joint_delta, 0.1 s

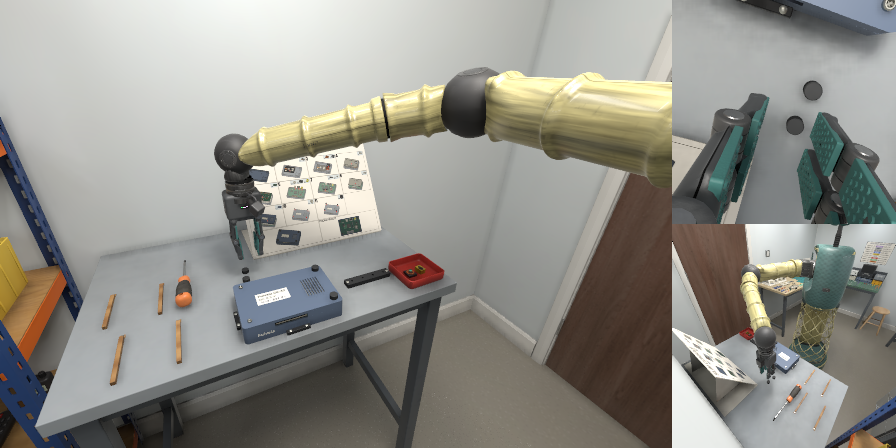R joints 93 36 72 71 98 76 -121, 916 -267 80, -1 0 -100, 43 90 0, 35. Torso joints 665. Base. Camera 329 110 472, 57 -70 -44, -77 -63 1

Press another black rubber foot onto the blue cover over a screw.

R483477498464496482489500 B500500500
